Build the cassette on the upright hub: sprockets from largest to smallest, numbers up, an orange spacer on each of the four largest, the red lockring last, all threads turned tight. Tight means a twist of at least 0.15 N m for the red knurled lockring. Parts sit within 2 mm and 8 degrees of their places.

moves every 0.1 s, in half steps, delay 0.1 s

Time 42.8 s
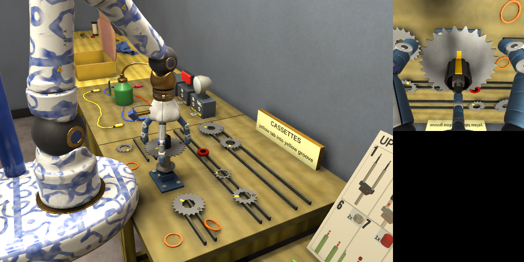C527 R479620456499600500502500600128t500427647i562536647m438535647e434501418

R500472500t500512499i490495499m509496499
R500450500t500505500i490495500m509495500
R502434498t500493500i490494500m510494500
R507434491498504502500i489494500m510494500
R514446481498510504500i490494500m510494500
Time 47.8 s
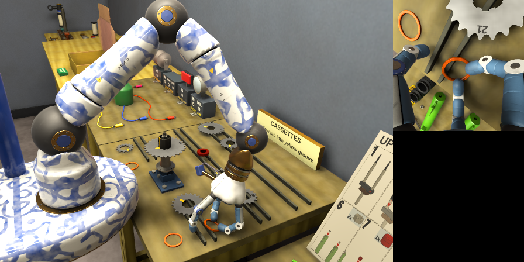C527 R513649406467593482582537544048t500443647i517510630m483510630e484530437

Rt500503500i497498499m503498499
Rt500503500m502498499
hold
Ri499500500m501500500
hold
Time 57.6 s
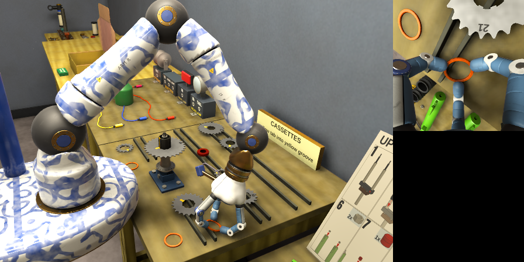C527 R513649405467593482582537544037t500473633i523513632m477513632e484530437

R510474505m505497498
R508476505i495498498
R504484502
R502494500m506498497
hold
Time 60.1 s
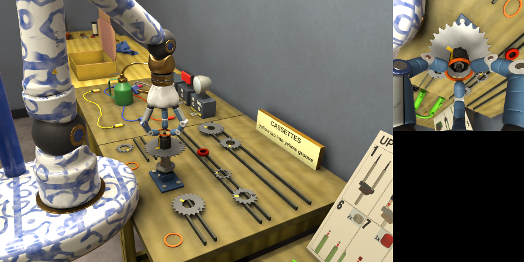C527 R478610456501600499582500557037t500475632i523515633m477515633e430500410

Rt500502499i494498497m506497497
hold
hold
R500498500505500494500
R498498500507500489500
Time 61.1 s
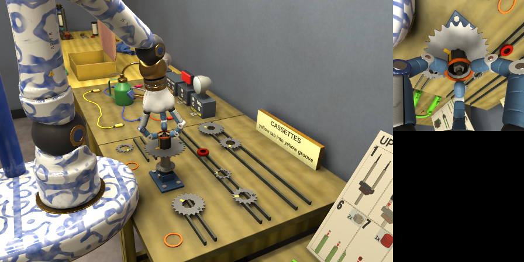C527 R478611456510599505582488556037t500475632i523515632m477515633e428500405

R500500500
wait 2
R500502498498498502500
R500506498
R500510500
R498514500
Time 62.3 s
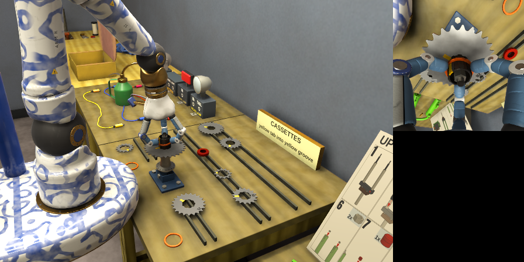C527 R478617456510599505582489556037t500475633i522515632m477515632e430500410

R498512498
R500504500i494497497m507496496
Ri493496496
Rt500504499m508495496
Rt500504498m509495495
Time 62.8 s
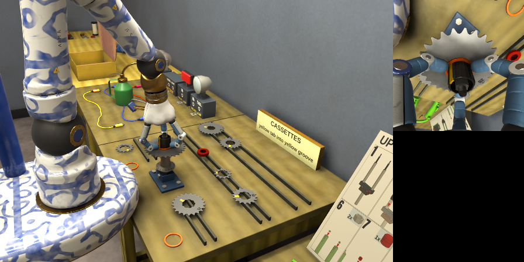C527 R478620456510599505582489556037t500475632i522516633m478516633e431500413

Ri496495497m503496498
R500500500t500502499i498496498m502497499
Rt500501500i499499500m501499500
Rt500499500i500501500m500502500
Rt500498500i501502500
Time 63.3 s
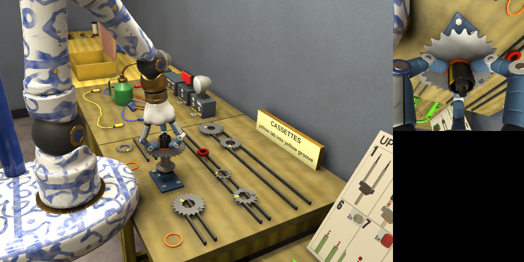C527 R478620456510599505582489556035t500475632i523515632m478513632e431500413

Rt500497500m499502500
Rt500497500i502502500m498502500
Rt500495501i504502501m496503501
Rt500495501i504501501m496502501
Rm496501501
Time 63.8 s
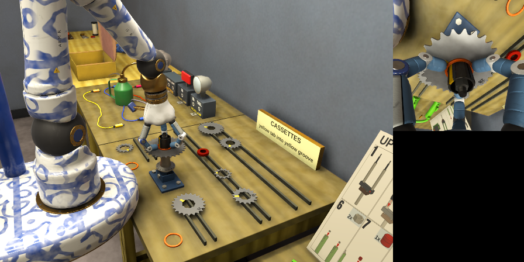C527 R478620456510599505582489556042t500472632i524517633m476516632e431500413

Rt500496502i502499501m498500501
R500498500i501499500
R500490500t500497502i501499500
R500476500t500495504i503501503m497501503
R502450502t500493507i508504510m492503510
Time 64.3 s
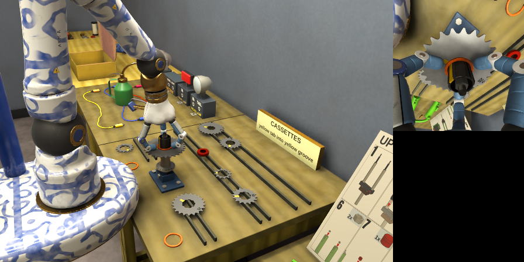C527 R478620456510599505582489556049t500467634i528516634m472517634e431500412

R505432509t500489511i512507512m488506512
R517438536500490502500t500487509i514508509m486508509
R532458567498480502500t500484505i514508504m486508504
R541482590496472502500t500483501i515508501m485508501
R545494599496470502500t500488500
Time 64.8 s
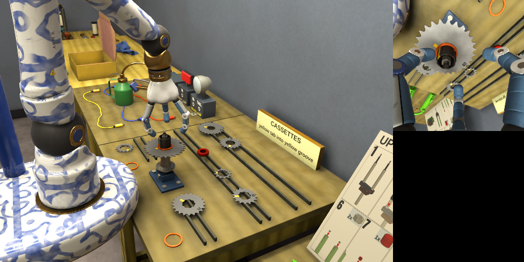C527 R481606463509599505578490562085t500450646i544526646m456526646e429500409

R547502599496470502500t500492500
R547506599498470502500m498502500e532526604
R547514599498470502500e532534600
R545522599498470502500
R545532595500472502500
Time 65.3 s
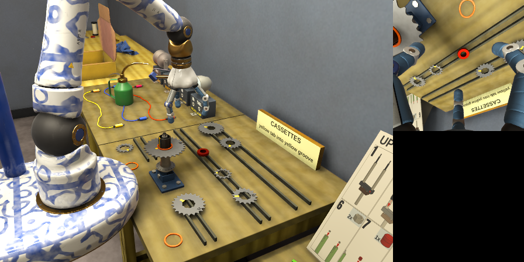C527 R493606489506600503559495581110t500437647i555531646m445532647e439505436

R543540591500474502500
R542546588500474500500
R542552588500474500500
R544554587500474502500
R542556586500474502500
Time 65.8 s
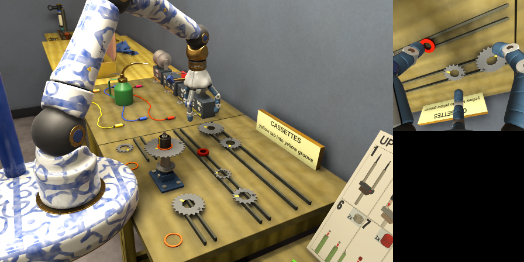C527 R503617513503600501538498593110t500437647i555531646m445532647e451520457

R542556584502474502500
R540556584502474502500
R539552576500476500500
R532550565500480500500
R520542540502488500500
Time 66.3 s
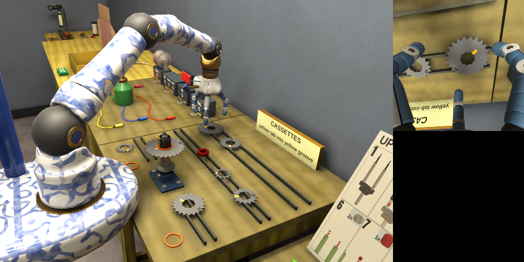C527 R513631534500600500516500599110t500437647i555531646m445532647e465545473

R510534519
R504518504
hold
hold
hold
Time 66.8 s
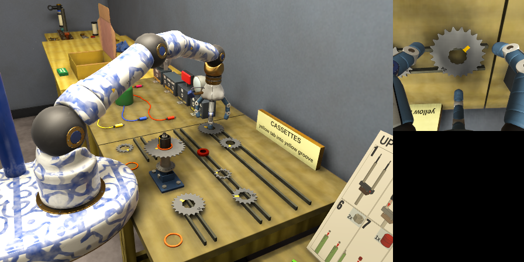C527 R516638540500600500510500599110t500437647i555531646m445532647e468556476

R500500500500510500500
R500500500500520500500
R500500500500528500500
R500498498500532500500
R500500498500534500500
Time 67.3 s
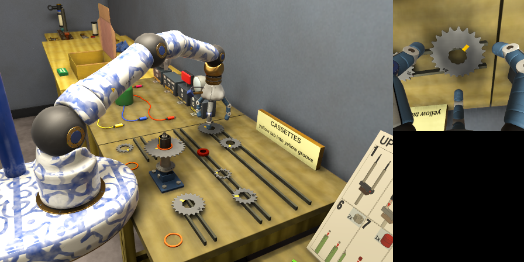C527 R516638540500600500522500597110t500437647i555531646m445532647e468556476

R500500500500534498500
R498500500500532500500
R498498498500526500500
R500500498500516500500
hold
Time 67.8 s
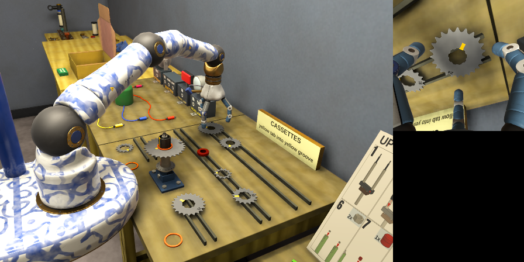C527 R516637540500600500549500587110t500437647i555531646m445532647e467556477

hold
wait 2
R500502500
R500512498
R500522498
R500530498498502500500
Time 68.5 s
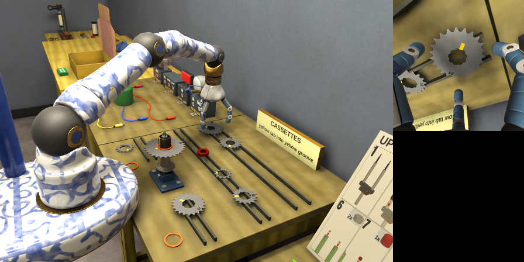C527 R516639540500600500551499586110t500437647i555531646m445532647e467556477

R500534500
R500530500
R500522498
R500510498
R500504500
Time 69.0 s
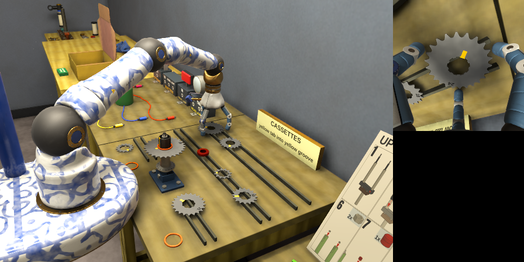C527 R516646539500600499552500585110t500437647i555531646m445532647e468560478

hold
Rt500503500i498499500m502499500
Rt500506500i495498500m504497500
Rt500504500i498499500m501499500
Rt500501500i498499500m501499500
Rt500503500i494496500m506497500
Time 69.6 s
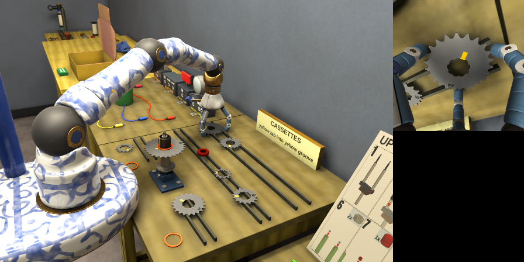C527 R516647539500600500552500585103t500441647i552530646m448530647e468560478

Rt500505500i492495500m508495500
Rt500506500i492495500m508496500
Rt500507500i492496500m507496500
hold
Rt500506500
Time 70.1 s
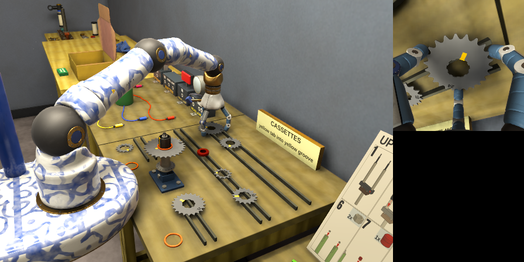C527 R516647539500600499552500585098t500442646i549528646m451529647e468560478

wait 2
R500498500
R500488500
R500476498
R500470498
R500470500
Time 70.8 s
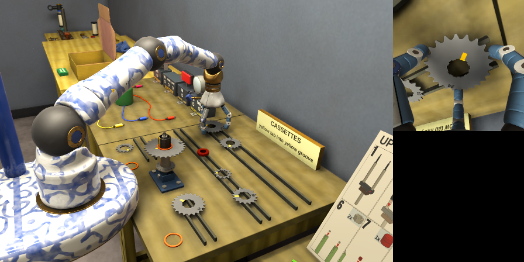C527 R516644539501600500552500585098t500443646i549529646m451529647e467559478

R500482500
R500492500
hold
Ri494495500
R500498500
R498488498
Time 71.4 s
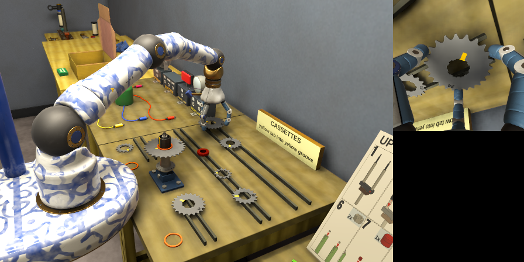C527 R516641539500600500552500585098t500442646i549528646m451529647e467557477

R495476489
R487462471500492502500e479444484
R477454448500484502500e469416473
R467446428500478500500
R460444418500476500500
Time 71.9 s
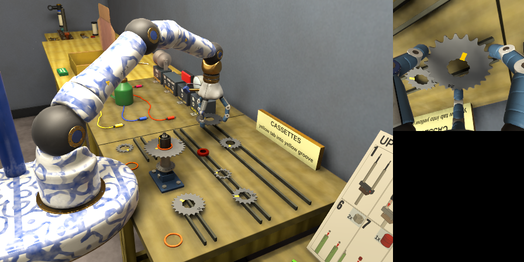C527 R513633532500600500546500589098t500442646i549528646m451529647e464546474

R458444412500476502500
R460444412498476502500
R462444414498474500500
R460444414498474500500
R460444412498474502500
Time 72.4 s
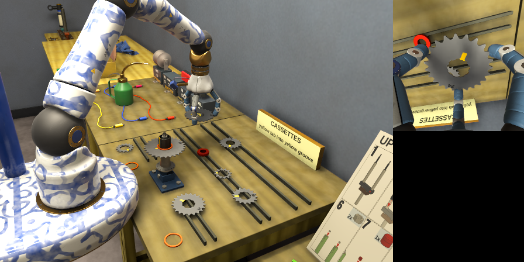C527 R502618509501600501524499597098t500442646i549528646m451529647e454521457

R460444412498476502500
R460446412498476502500
R460450412498476502500
R459456408498474502500
R457466407498474502500
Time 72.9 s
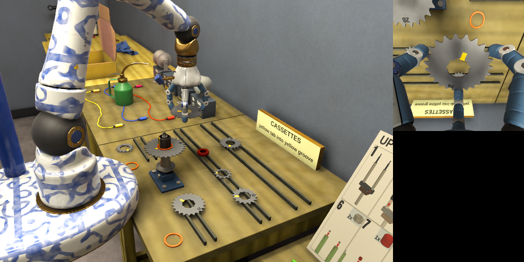C527 R492605486500600501502499600098t500442646i549528646m451529647e443506435

R457476403498472500500
R457486403498470500500i493496500m506495500
R460500412498470502500
R465514422498474502500
R475530445498482502500
